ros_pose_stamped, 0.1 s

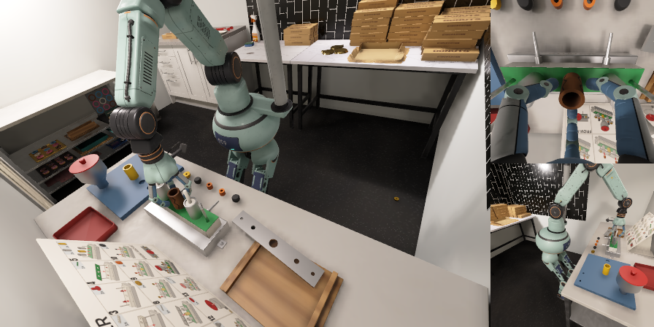R 450 153 928, 0 -1 -100, 49 87 -1, 49, tips 0 -33 147, 28 16 146, -28 16 146. Base. Camera 633 653 1397, -54 -53 -65, -58 79 -17
pose: {position: {x: 0.4499, y: 0.1531, z: 0.9278}, orientation: {x: -0.252, y: -0.968, z: 0.003, w: 0.000}}
gripper: {position: 0.0495}
thumb: {thumb_x: 0.0000, thumb_y: -0.0327, thumb_z: 0.1466}
index: {index_x: 0.0283, index_y: 0.0164, index_z: 0.1464}
middle: {middle_x: -0.0284, middle_y: 0.0163, middle_z: 0.1464}
base: {forward: 0.0000, left: 0.0000, turn_left: 0.000}

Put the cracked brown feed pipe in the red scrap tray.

pose: {position: {x: 0.4499, y: 0.1531, z: 0.9281}, orientation: {x: -0.252, y: -0.968, z: 0.003, w: 0.000}}
gripper: {position: 0.0412}
thumb: {thumb_x: 0.0000, thumb_y: -0.0277, thumb_z: 0.1466}
index: {index_x: 0.0243, index_y: 0.0144, index_z: 0.1464}
middle: {middle_x: -0.0244, middle_y: 0.0143, middle_z: 0.1464}
